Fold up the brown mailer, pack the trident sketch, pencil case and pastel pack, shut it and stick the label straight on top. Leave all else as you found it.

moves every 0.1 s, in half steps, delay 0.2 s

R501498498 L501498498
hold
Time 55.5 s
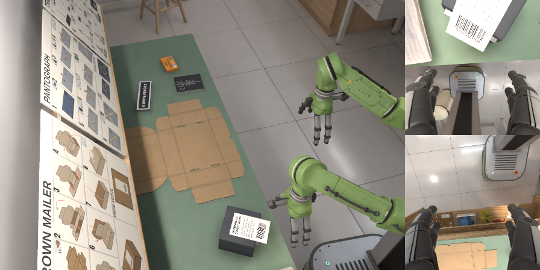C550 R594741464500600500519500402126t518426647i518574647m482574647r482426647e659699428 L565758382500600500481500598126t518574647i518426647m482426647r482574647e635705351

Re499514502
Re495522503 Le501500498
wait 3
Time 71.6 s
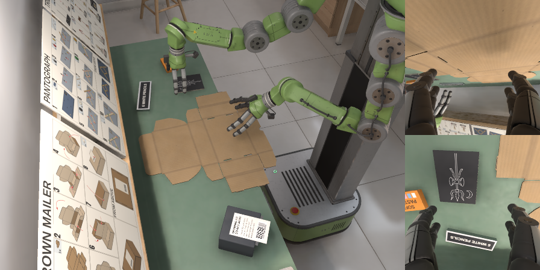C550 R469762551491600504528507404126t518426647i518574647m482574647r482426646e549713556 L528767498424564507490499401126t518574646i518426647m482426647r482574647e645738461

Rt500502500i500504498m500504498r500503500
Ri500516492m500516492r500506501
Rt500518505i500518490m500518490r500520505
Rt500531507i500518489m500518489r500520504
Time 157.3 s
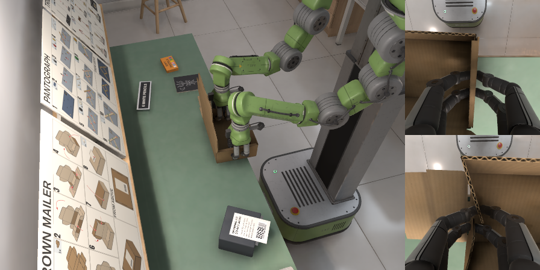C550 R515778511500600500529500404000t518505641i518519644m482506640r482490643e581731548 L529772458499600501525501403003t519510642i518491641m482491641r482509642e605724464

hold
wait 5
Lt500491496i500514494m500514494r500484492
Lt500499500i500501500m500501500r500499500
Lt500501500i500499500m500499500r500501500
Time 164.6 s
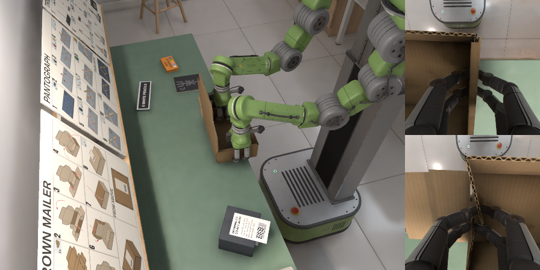C550 R515778511500600500528500404000t518505641i518520644m482506640r482491643e581731549 L530776458500600500525500403006t519512646i518490646m482489646r482511646e606725464

hold
Li500505498
R502504501
R502506501 Lm500505498
hold
R502508501
Lr500496498
Li500504498
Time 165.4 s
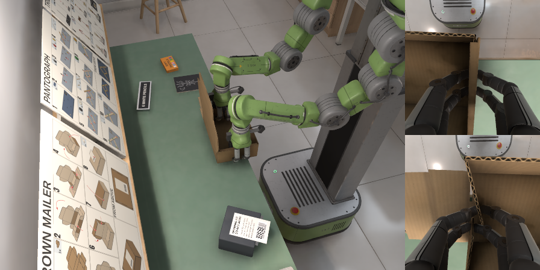C550 R515779511500600500528500404000t518505641i518520644m482505639r482491643e581731549 L530775458500600500524500403007t519512646i518490646m482489646r482511646e606725464

hold
Li500505498
Lt500498499i500508497m500508497r500494498
Lt500493497i500515493m500516493r500487494
Lt500488495i500522489m500523488r500480490
L501502498t500488494i500523488m500523487r500479489
L501506498m500523488
L501508498
L501506498t500488495i500521489
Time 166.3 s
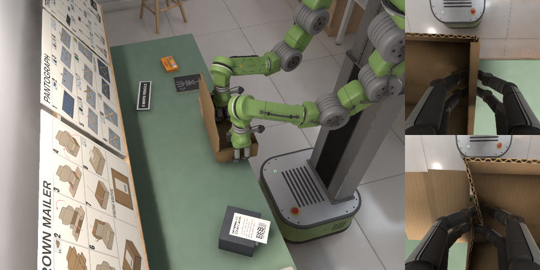C550 R515779511500600500528500404000t518505641i518520644m482505639r482491643e581731549 L530776458500600500524500403004t519511645i518491645m482491646r482510646e606725464

L503504500
hold
hold
hold
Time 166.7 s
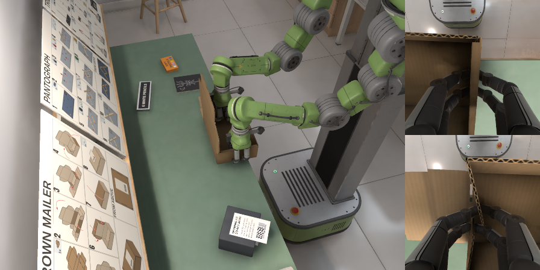C550 R515779511500600500528500404000t518505641i518520644m482506639r482491643e581731549 L530777458500600500524500403004t519511645i518491645m482491646r482510646e606725464

L503498500t500491497i500516493m500516493r500484493
L503494500t500494498i500512495m500513495r500487495
L501492498t500496498i500510496m500510496r500490496
L500492500t500497499i500508497m500509497r500491497
L501492498t500498499i500507497m500507497r500492497
L501492498i500506497r500493497
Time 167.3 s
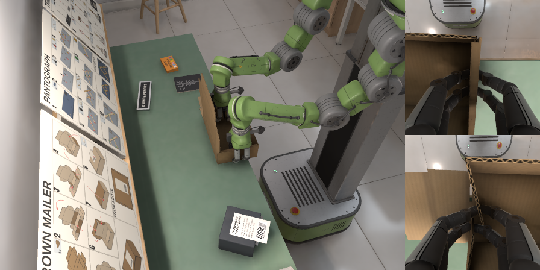C550 R515779511500600500528500404000t518505641i518520644m482505639r482491643e581731549 L530776458500600500524500403005t519512646i518491646m482490646r482511646e606725464

Lt500498499i500506498m500506497r500494498
Li500505498
Lm500506498r500495498
Lt500499500m500505498
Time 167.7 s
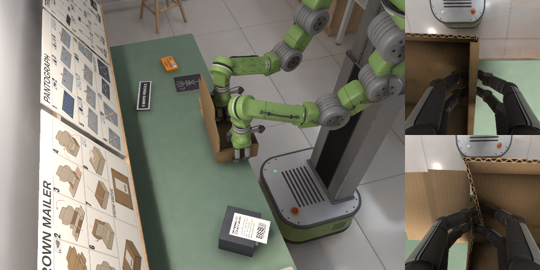C550 R515779511500600499528500404000t518505641i518520644m482505639r482491643e581731549 L530775458500600500525500403005t519511646i518491646m482490646r482510646e606725464

Lt500498499i500508496m500509496r500493497
Lt500493497i500516493m500516492r500487494
Lt500488494i500523488m500523488r500479490
L500502500t500488494m500523488
L501506498
L501508498r500479490
L501506498
L500504500
hold
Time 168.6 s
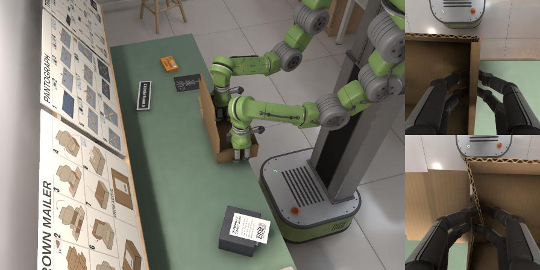C550 R515779511500600500528500404000t518505641i518520644m482506639r482491643e581731549 L530777457500600500524500403004t519511645i518491646m482491646r482510646e606725464

hold
L503504500
L503508500
L503510500
L503514500
L503516500
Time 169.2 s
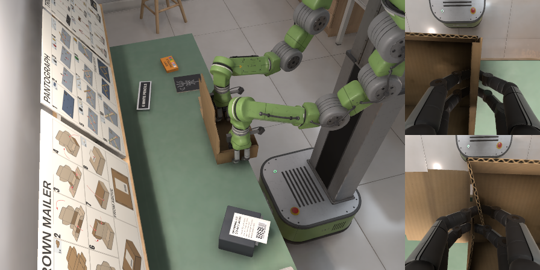C550 R515779511500600500528500404000t518505641i518520644m482506639r482491643e581731548 L530777457500600500525500403004t519511645i518492645m482491645r482510646e606725464

L503520500t500488495i500520490m500521489r500479489
hold
hold
Rt500504497i500494498m500495498r500505498 L503516500t500490496i500515493m500516493r500483493
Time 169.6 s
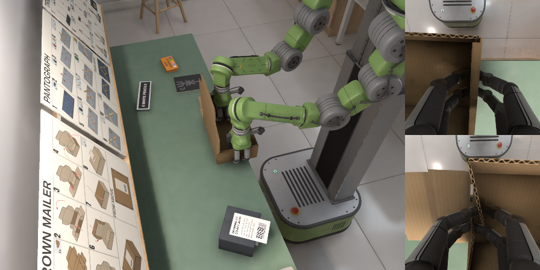C550 R515779511500600500528500404000t518506640i518520644m482506640r482491643e581731548 L530778457499600500525500403004t519511645i518492645m482491645r482510645e606725464

Rt500501499i500498499m500498499r500502499 L503512500t500497499i500505498m500506498r500494498
Rt500499500i500501500m500501500r500499500 L503510500t500501500i500499500m500499500r500500501
Rt500498500m500501500r500499500 L503506500t500501500m500499500r500501500
Rt500498500i500502500m500502500r500498500 L503502500t500502500i500499500m500499500r500501500
R502496501t500498500i500503501m500502500r500498500 L503490500t500502500i500499500m500498500r500502500
